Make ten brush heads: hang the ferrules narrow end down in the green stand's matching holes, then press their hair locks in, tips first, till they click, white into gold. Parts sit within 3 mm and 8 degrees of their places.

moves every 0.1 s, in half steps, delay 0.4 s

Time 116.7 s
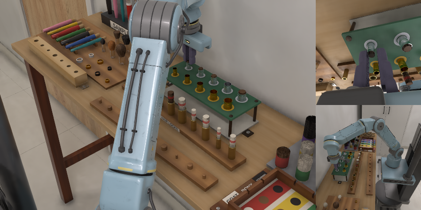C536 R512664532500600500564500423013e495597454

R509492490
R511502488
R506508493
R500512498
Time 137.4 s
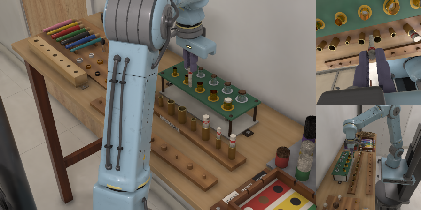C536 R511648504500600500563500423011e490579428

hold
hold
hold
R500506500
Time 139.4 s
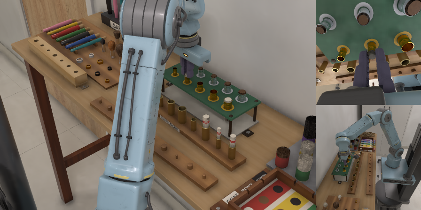C536 R510664514500600500563500423014e493585439

R500488502
R503484497
R509490488
R510500486
R506510493
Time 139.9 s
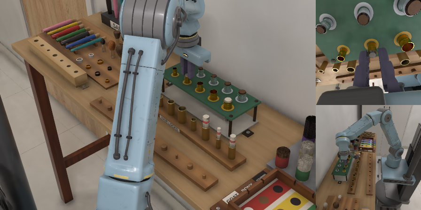C536 R510663514500600500563500423015e493585439

R500512500
R500512500
R500508500
hold
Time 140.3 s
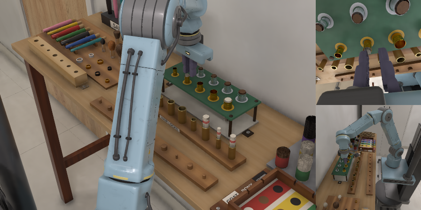C536 R512662512500600500563500423015e493584437

hold
R500484500
R501464494
R504462466
R511474435500500500508
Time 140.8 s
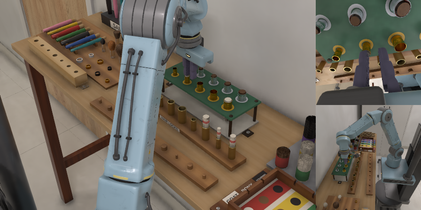C536 R512663512500600500563501423015e493585438

R515492411
R516506405
R516514405
R516516405
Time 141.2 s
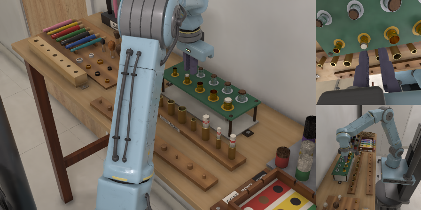C536 R513658507500600500563500423015e492581430

R512516413
R512518423
R509518445
R505514468
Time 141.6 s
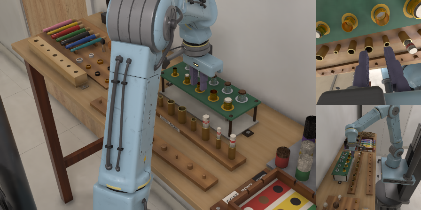C536 R517659487500600501563501423023e489575416

R502508484
hold
hold
hold
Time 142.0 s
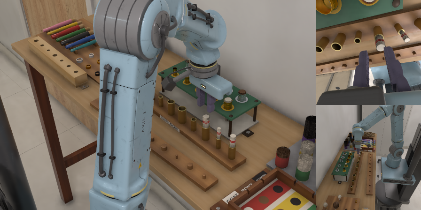C536 R519663472500600500563501423023e487572408

R500512502
R500524500
R500524498
R503514497
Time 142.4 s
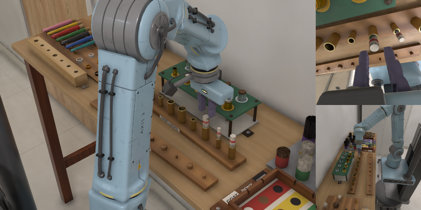C536 R520663471500600500563500422023e487572408

R502506499
R500504500
R500502500
hold
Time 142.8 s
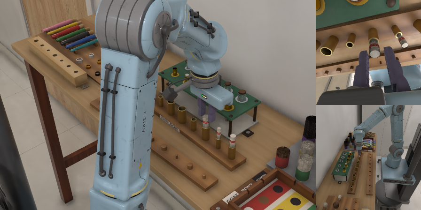C536 R520668471500600500563500422023e488573410

R500500500500500500490
hold
hold
hold
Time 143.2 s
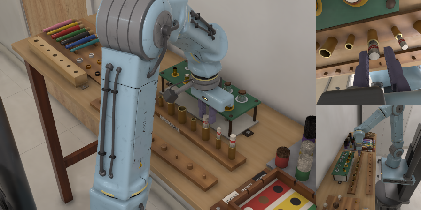C536 R520668471500600500563500423023e488573410

hold
R500500500500500500496
hold
hold
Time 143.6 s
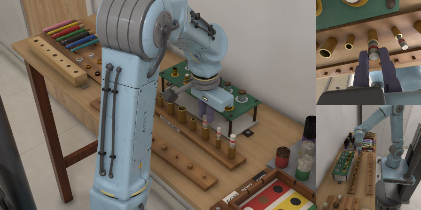C536 R520668471500600500563500423016e488573410

R500476500
R500448500
R501422502
R505412512
R514430544
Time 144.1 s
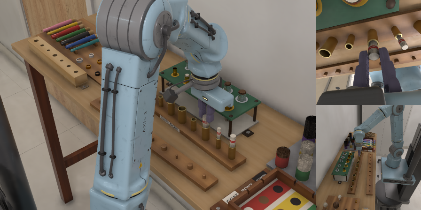C536 R520668471500600500563500423016e488573409

R524458580
R527482593
R524494580
R519502560
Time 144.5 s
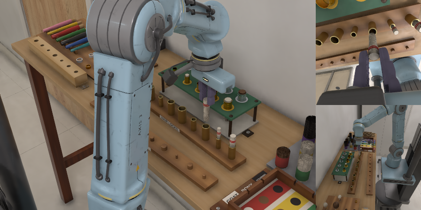C536 R521651473500600501563500422016e486572406

R514510538
R506506518
hold
hold
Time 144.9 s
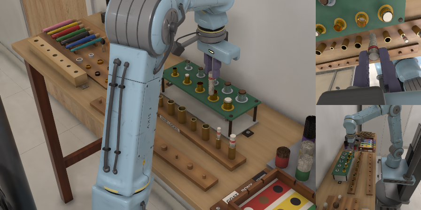C536 R526647492500600500563500423016e493577420

hold
R500508500
R500516500
R500534500
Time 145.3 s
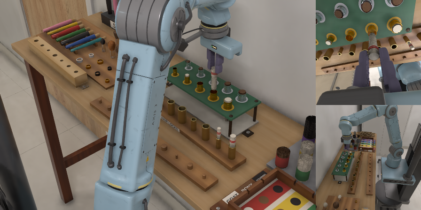C536 R527648494500600500563500423016e494577422

R500550500
R500554500
R500548500
R500538498
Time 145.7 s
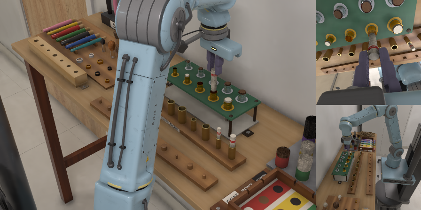C536 R527650494500600500563500423016e494578423

R500526500
R500514500
R500506500
hold
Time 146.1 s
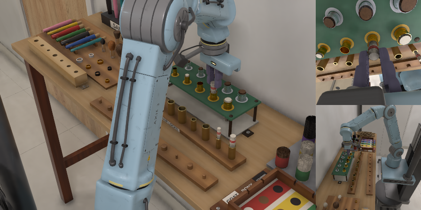C536 R527661494500600500563500423016e496579426

hold
hold
R500500500500500500510
R500500500500500500504
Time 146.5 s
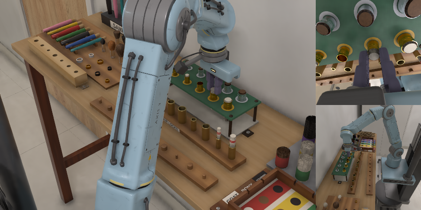C536 R527664494500600500563500423016e496580426

hold
hold
hold
hold
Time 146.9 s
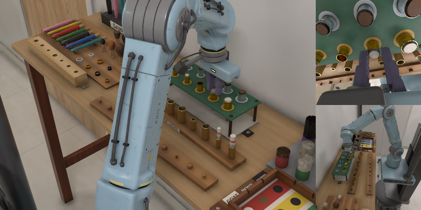C536 R527664494500600500563500423025e496580426

R500496502
R498488501
R503486497
R511490486
R514500483
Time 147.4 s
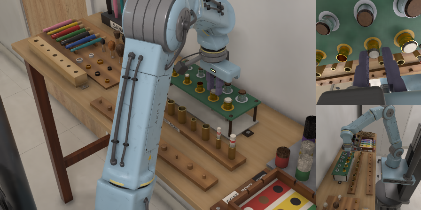C536 R527664494500600500563500423020e496580426

R507508489
R500512498
R500512500
R500508500
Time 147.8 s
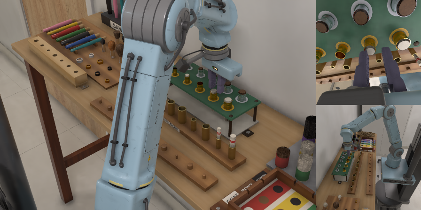C536 R528662492500600500563500423020e496579425

hold
hold
R500484498
R500462490
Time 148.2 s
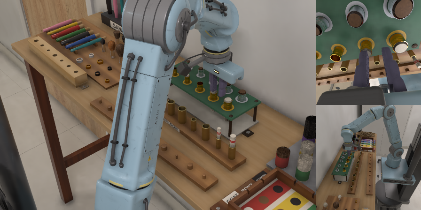C536 R528663492500600500563501423020e496579425

R497454460
R496466429500500500495
R494494410
R495520408
R495536417
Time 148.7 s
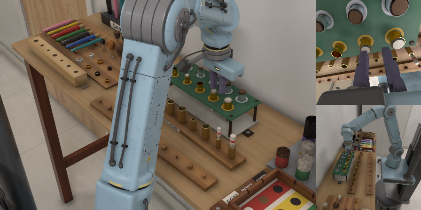C536 R528658490500600500563500423020e494577420

R496540431
R497534452
R497526470
R499512487
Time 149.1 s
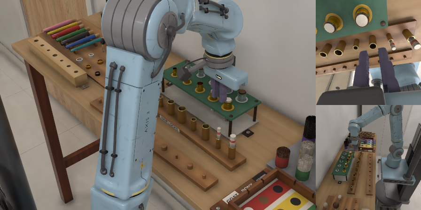C536 R528660469500600501563501423015e489572407

R501504496
hold
hold
R500512502
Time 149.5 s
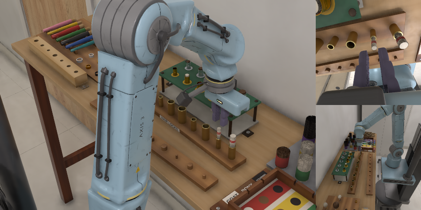C536 R527666462500600500563501423015e488572405

R500524500
R500524498
R501514496
hold
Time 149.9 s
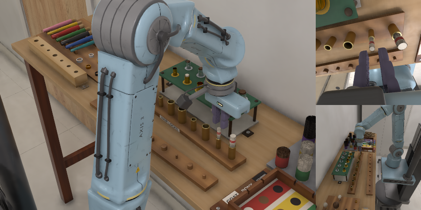C536 R527666461500600500563500423015e488572405

R502504500
R500502500500500500493
hold
hold
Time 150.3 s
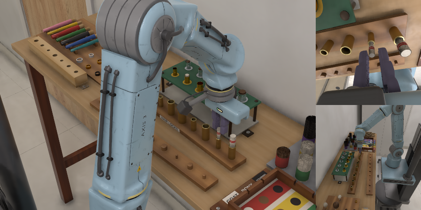C536 R528670461500600500563500423015e489572407

R500500500500500500497
hold
hold
hold
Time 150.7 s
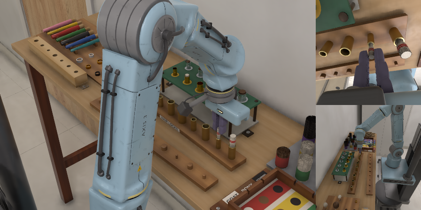C536 R528670461500600500563500422009e489572407

hold
R500476500
R500450500
R500424502
R498414510
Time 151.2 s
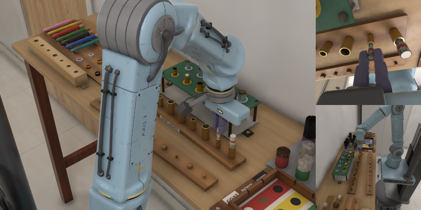C536 R528670461500600500563500422008e489572407

R484434541
R472464576
R465482596498500500500
R463486596
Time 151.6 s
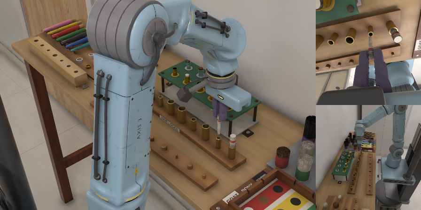C536 R527654463500600501563500422008e485571401

R463488596
R465490596
R463492596
R463494594e502524570
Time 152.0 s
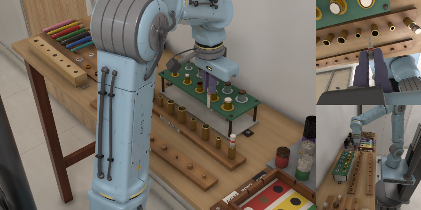C536 R520649480500600499563499423008e488573410

R463496596e501530574
R463498596
R469502587502500500500
R471508577
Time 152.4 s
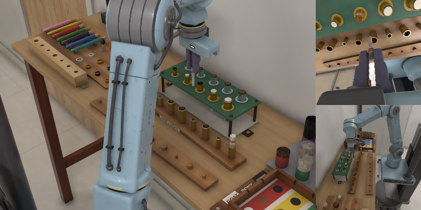C536 R512647500500600499563499423008e490578425

R479512553
R488514532
R497508514
R499504504
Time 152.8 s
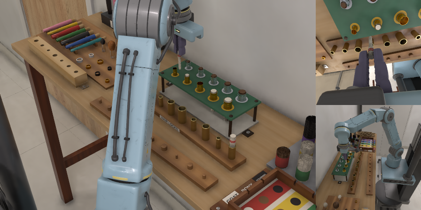C536 R503648521500600500563500423008e490585440

hold
R500500500
R500502500
R500508500
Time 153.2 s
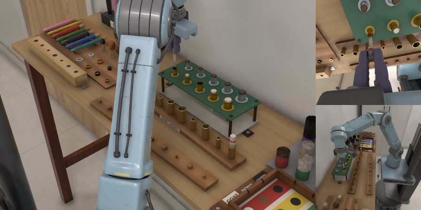C536 R502650523500600500563500423008e490588444

R500514498
R500528500
R500542500
R500546500
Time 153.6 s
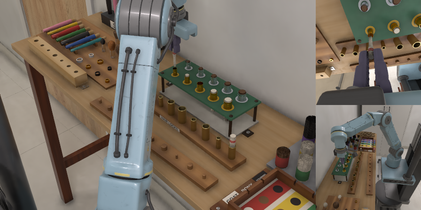C536 R502650523500600500563500423008e490588444

R500542500
R500532500
R500522500
R500514500
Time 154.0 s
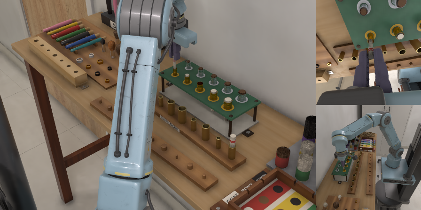C536 R502658523500600500563500423008e490589445

hold
R500502500
hold
hold
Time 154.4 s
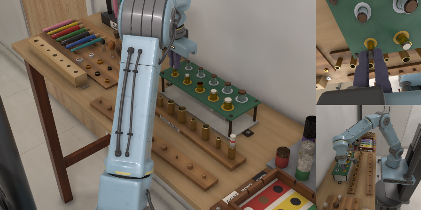C536 R502664523500600500563500423008e491590446

R500500500500500500505
hold
hold
hold
R500498500
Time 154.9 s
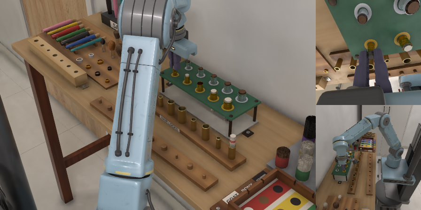C536 R502664523500600500563500423012e491590446

R500492500
R500484500
R505486495
R509494488
R509506490
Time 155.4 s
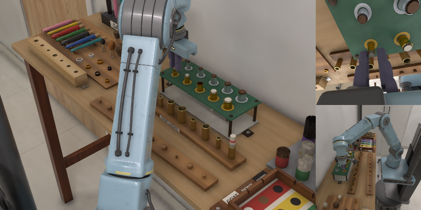C536 R502663523500600500563500423013e491590446

R503512497
R500514500
R500510500
R500508500
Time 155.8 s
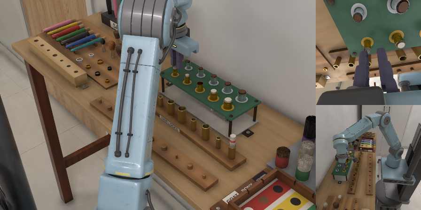C536 R504662522500600500563500423013e491589445

hold
hold
R500484500
R503464495
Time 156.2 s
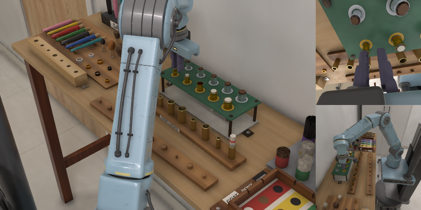C536 R504663522500600500563500423013e491589445

R514460466
R525474436500500500507
R534490418
R538500408
R538506408
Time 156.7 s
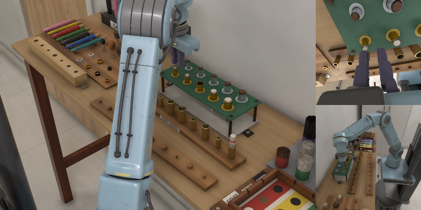C536 R506657517500600500563500423013e491586441

R539506406
R539508406
R539508406
R538510408
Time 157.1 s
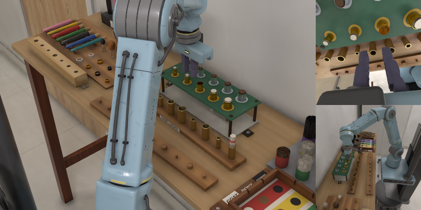C536 R513657500500600500563500423020e491579427

R538510408
R538512408
R538512408
R534512416
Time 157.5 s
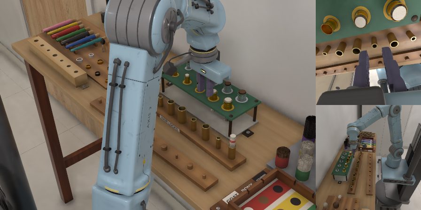C536 R522659480500600501563500423020e490574414

R530514427
R521514447
R514510466
R508506483
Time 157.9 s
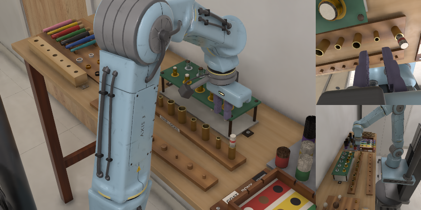C536 R531662461500600501563501423020e488572404

hold
hold
hold
R500512502
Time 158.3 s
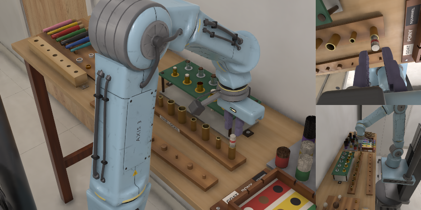C536 R534664453500600500563500423020e487571401

R500524502
R500522500
R501512496
R501508496
hold
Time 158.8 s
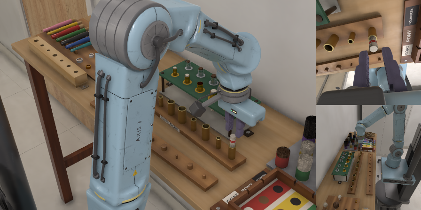C536 R534666453500600500563500423020e488572402

hold
R500500500500500500490
hold
hold
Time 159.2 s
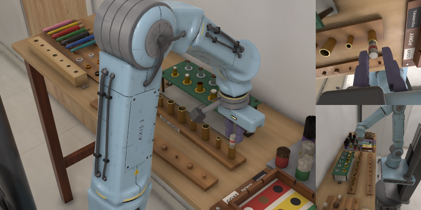C536 R534669453500600500563500423020e489572403

hold
hold
R502500500500500500496
hold
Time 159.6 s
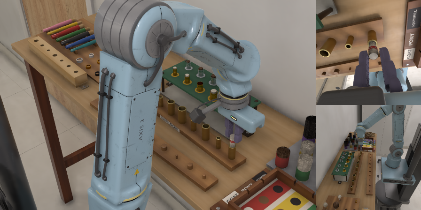C536 R534669453500600500563500423014e489572403

R500500500
hold
R500496500
R500478500
